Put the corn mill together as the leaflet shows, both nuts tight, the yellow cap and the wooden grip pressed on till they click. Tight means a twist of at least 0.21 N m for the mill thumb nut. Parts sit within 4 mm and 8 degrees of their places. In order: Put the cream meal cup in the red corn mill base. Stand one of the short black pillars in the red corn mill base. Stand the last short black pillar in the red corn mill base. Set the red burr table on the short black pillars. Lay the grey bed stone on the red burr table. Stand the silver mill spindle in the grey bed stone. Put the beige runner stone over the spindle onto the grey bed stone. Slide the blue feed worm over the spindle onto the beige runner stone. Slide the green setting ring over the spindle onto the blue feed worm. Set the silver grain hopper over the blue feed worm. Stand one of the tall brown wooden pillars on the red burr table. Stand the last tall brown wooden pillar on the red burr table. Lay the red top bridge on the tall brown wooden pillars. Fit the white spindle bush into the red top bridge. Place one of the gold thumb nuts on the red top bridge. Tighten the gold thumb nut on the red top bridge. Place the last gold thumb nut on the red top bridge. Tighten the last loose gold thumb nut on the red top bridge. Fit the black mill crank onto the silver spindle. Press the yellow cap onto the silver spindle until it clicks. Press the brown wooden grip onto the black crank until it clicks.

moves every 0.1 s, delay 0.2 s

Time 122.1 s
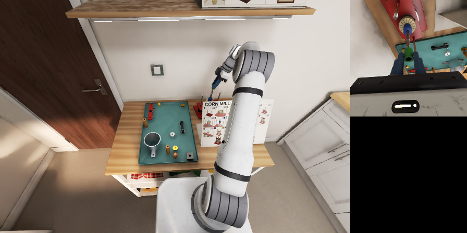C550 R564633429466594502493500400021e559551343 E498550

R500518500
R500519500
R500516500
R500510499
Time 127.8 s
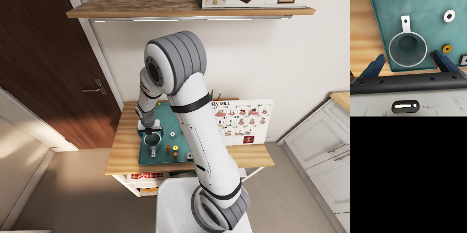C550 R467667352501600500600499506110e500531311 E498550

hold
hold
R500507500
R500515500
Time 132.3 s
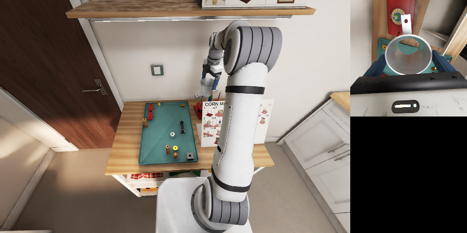C550 R552617415500600498538499407100e542532326 E498550

R517508511500507500500
R506506505500503499500
hold
hold
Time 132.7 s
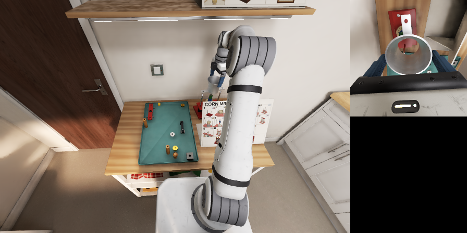C550 R562619423499600499524499403100e547539334 E498550

hold
hold
hold
R502500508
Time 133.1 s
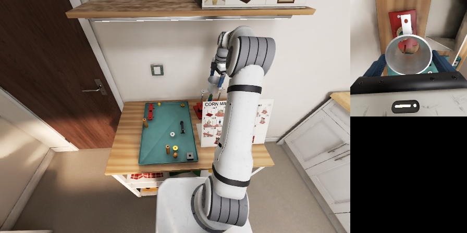C550 R562619423500600499524499403100e547539334 E498550

R505501516500501500500
R505503517
R503504511
R501505504
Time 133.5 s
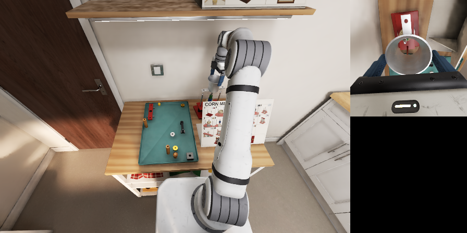C550 R564620427500600499523499403100e548542337 E498550

R500507501
R500512500
R500515499
R500513499
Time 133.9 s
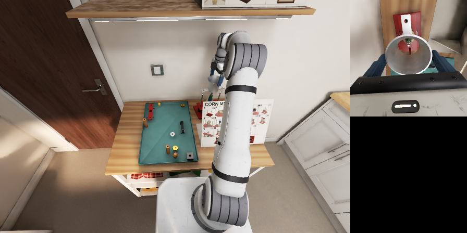C550 R564623429500600499523499403100e549545340 E498550

R500508499
R500506500
R500505500
R500503500
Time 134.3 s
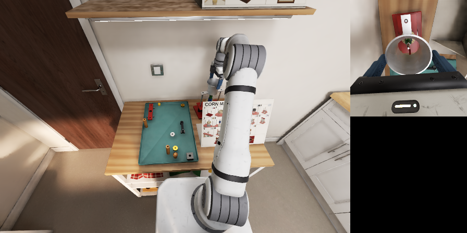C550 R564628429500600499523499403100e549546341 E498550

hold
R500499499
hold
R500501499
R500511500
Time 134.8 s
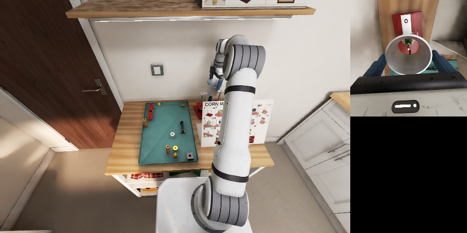C550 R564629429500600499523499403100e549547341 E498550

R500522500
R500529500
R500532500
R500533499
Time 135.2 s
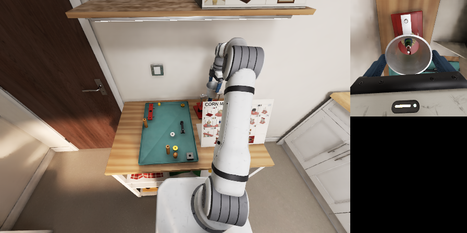C550 R564636429500600499523499403100e549548342 E498550

R500532499
R500531499
R500527500
R500521500
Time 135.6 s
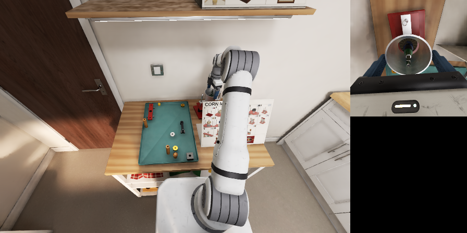C550 R564650429500600499523499403100e550552345 E498550

R500513500500500500514
hold
R500501499
hold
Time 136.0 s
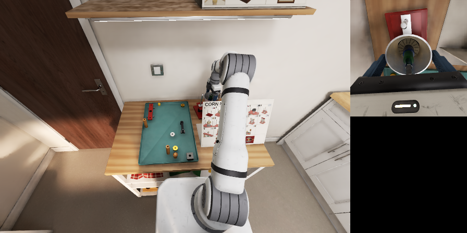C550 R564658429500600499523499403105e550556348 E498550

hold
hold
R500489500
R500477500
R500465500
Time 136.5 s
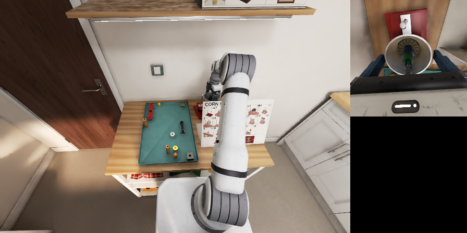C550 R564658429500600499523499403110e550556348 E498550

R499458499501500500460
R492456497500500500460
R483461494500500500460
R467482489500500500460
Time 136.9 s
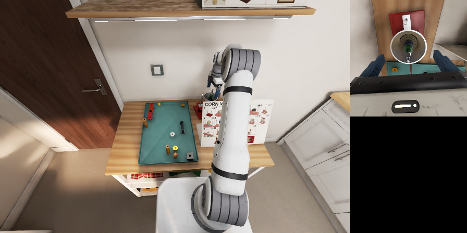C550 R564643429500600500523500403110e549551344 E498550

R454503484500499500460
R448513482499499500460
R447514482500499501460
R448514482500499501468
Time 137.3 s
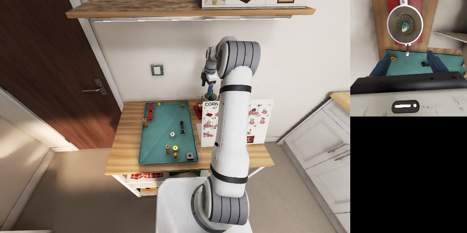C550 R548637424500600500524500403077e543544339 E498550

R448514482
R448514482
R448514482
R448513482
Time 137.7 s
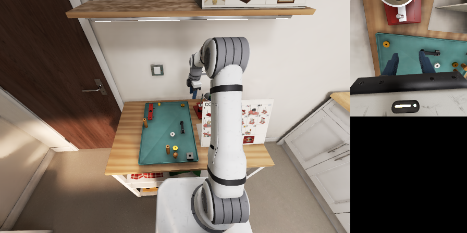C550 R526643416500600500525500403041e533540336 E498550

R448514482500499500500
R448514482
R448514482
R448514482
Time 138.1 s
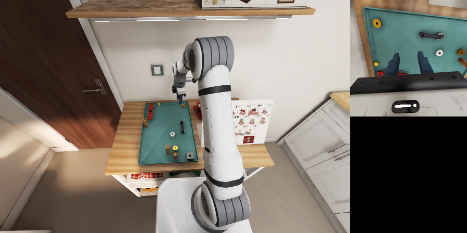C550 R504649409501600500526499403040e523539333 E498550

R448514482500499501500
R448514483
R448514482
R448514482500499500500
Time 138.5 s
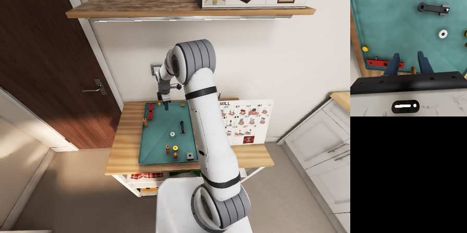C550 R482655401500600500526500404040e512541332 E498550

R448514483
R451514483
R457514485
R470515489
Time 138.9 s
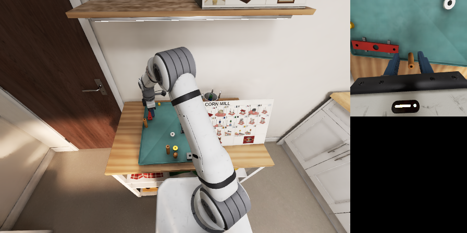C550 R460662394501600500527500404040e500545331 E498550

R482514494
R492508497
hold
R500500500
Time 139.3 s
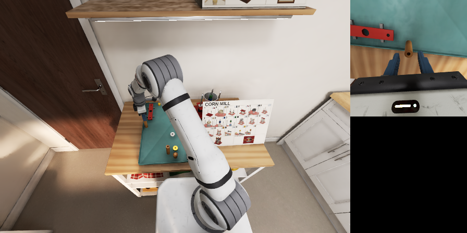C550 R449668390501600500527500404040e491550331 E498550

hold
R500501500
R500505500
R500510499
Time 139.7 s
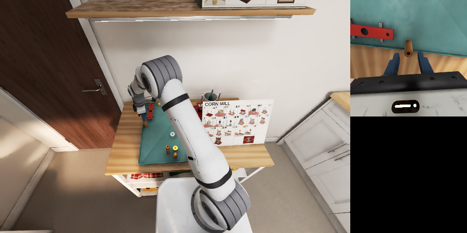C550 R449668390500600500527500404040e491551331 E498550

R500515500
R500515500
R500513500
R500509500
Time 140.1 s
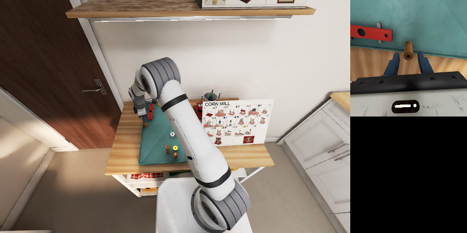C550 R449673390501600500527500404040e490553332 E498550

hold
hold
R500500500500499500460
hold
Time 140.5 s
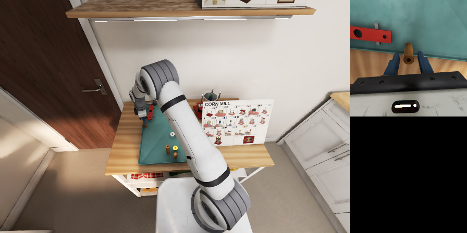C550 R449676390500600500527500404040e489555333 E498550

hold
R500499499
hold
hold
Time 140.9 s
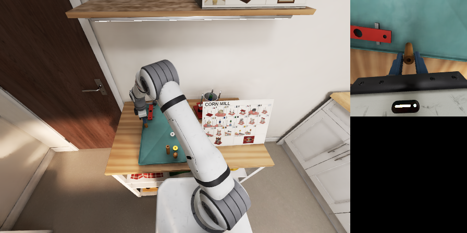C550 R449676390500600500528500404022e489555334 E498550

hold
hold
R501490500
R503480501
R514473504
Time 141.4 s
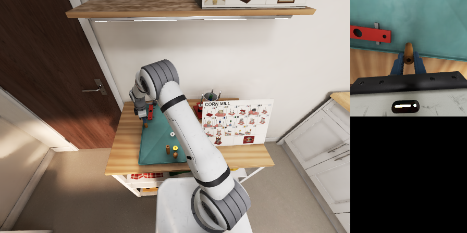C550 R449675390501600500528500404021e489555333 E498550

R527471508500501500500
R539472512
R546475514
R548477514
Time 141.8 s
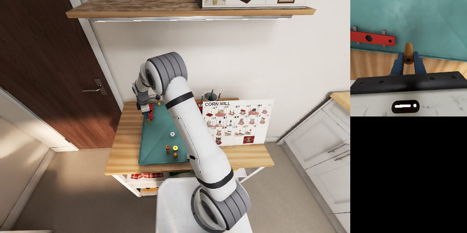C550 R456664392500600500527500404021e494549331 E498550

R549478514
R549478515500501500500
R549478515
R549478514
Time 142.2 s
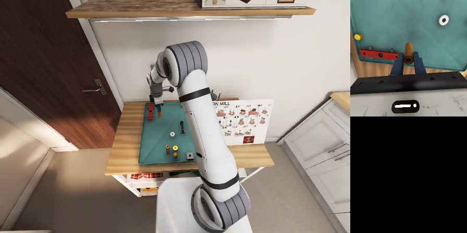C550 R477655398500600500527500404021e506541330 E498550

R548478514500501499500
R548477515
R549478515
R549478515
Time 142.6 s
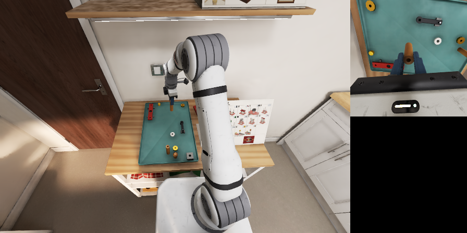C550 R497645404500600500526500403021e518537329 E498550

R549478515
R548478514500501500500
R548478514
R549478515
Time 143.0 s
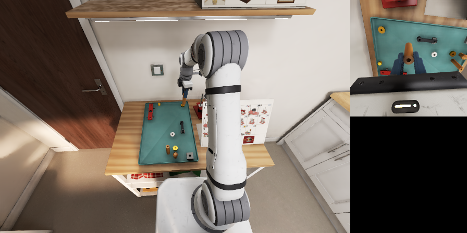C550 R518636411500600500526500403021e527535329 E498550

R548479515
R545480514499501499500
R541483512
R529494508
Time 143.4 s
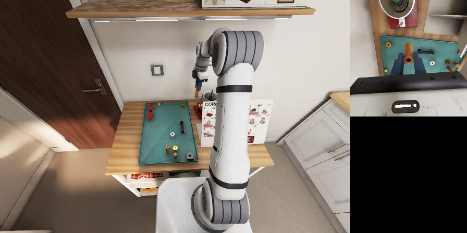C550 R538627417499600500525500403021e536535330 E498550

R516504504
R506505502
hold
hold
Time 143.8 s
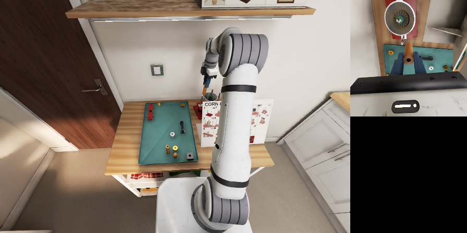C550 R549625420500600499524499403021e542537332 E498550

hold
hold
hold
R498501508
R496502515
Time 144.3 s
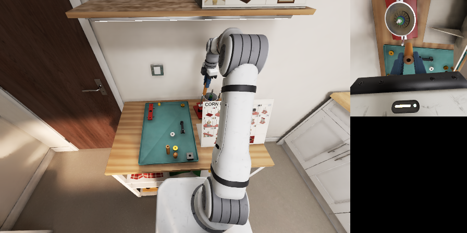C550 R549625420500600499524499403021e542538333 E498550

R497503514
R498503507501500500500
R500502501
R500502500
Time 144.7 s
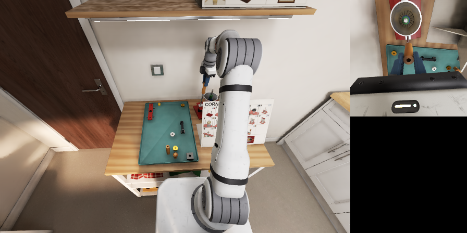C550 R548626425500600499524499403021e542541336 E498550

R500504501
R500505500
R500506499
R500506499
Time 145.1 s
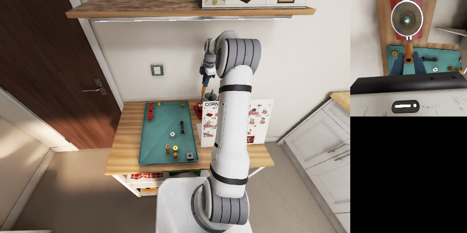C550 R548628425500600500524500403021e541541337 E498550

hold
hold
hold
hold
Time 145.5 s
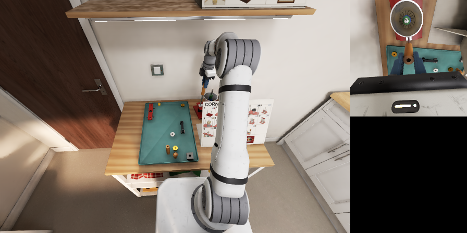C550 R548630425500600500524500403021e541542337 E498550

hold
R500511500
R500522500
R500529500
R500530500
R500531499
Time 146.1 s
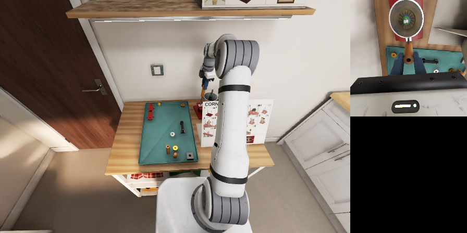C550 R548634425500600500524500403021e542543339 E498550

R500531500
R500530500
R500526500
R500519500
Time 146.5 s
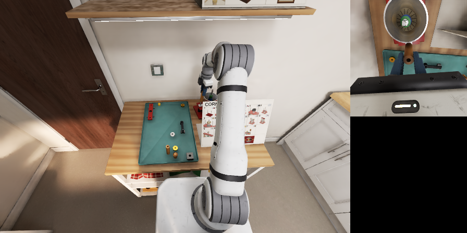C550 R548647425500600499524499403021e542547342 E498550

R500512500500500500515
R500505500500500500513
hold
hold
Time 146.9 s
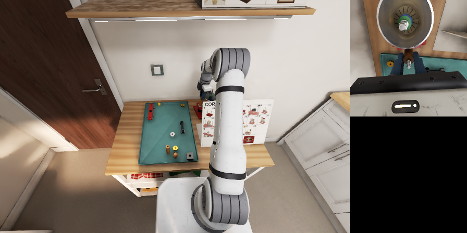C550 R548656425500600500524500403023e542551345 E498550

hold
hold
R500490499
R500478499500500500506
R500466499
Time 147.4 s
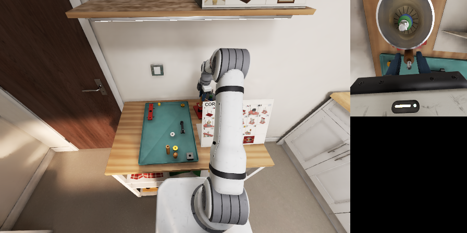C550 R548656425500600500524500403034e542551345 E498550

R497461496500498500500
R487472481499493501500
R476487465499487502500
R469497455499484503500
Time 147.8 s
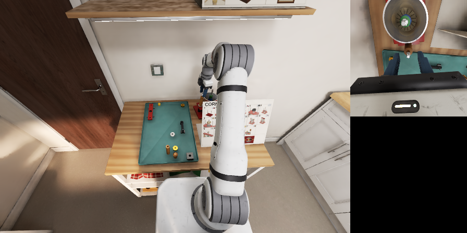C550 R547644424500600500525500403040e541545341 E498550

R468501453499483503500
R468503453498483502500
R468504454498483502500
R468506454498483502500
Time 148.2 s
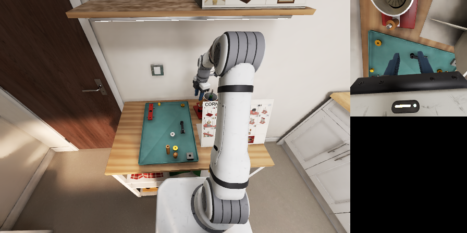C550 R536641408497600498545500411040e537534329 E498550

R469509454498483503500
R470512454498483503500
R470515455497484502500
R470517456497484502500
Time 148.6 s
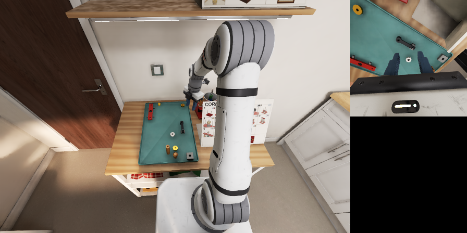C550 R522644388495600495566500425040e532527319 E498550

R470518456498484502500
R471519456498484502500
R471519455497484501500
R471519456497484501500
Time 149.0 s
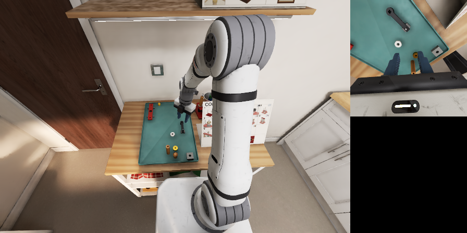C550 R510651369494599491582500443040e527524312 E498550

R471519457497484501500
R473518459498486502500
R477518464498487501500
R484517475498491501500
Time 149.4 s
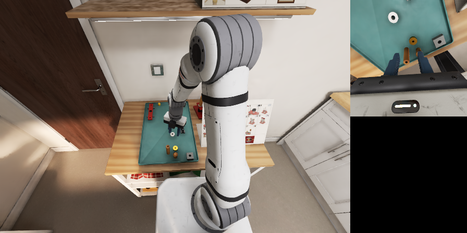C550 R497659350495599486593499464040e519524310 E498550

R490515485498495501500
R496509494499498501500
hold
hold
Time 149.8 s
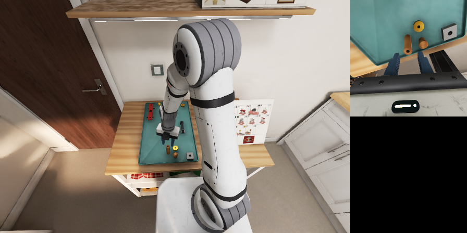C550 R490666339496598483597499477040e513526311 E498550

hold
R500505500
R500511500
R500515500
